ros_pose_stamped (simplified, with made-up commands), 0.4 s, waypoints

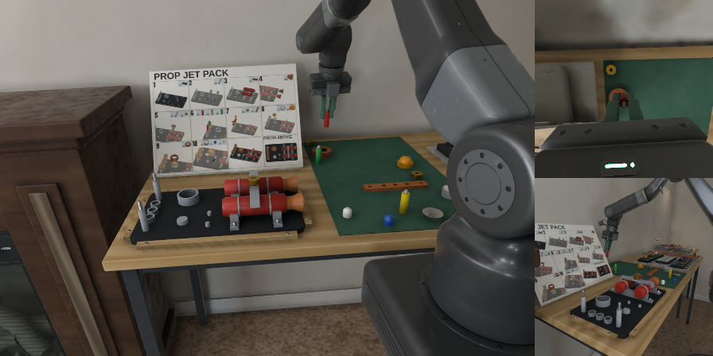R 749 23 922, 22 0 -98, -1 -100 0, 14. Camera -235 312 1229, 89 -9 -45, -13 -99 -4
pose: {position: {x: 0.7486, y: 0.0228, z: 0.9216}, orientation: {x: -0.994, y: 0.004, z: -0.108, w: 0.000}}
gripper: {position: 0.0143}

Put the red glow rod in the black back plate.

pose: {position: {x: 0.6418, y: 0.1192, z: 0.9474}, orientation: {x: -0.994, y: 0.011, z: -0.105, w: 0.001}}
gripper: {position: 0.0000}
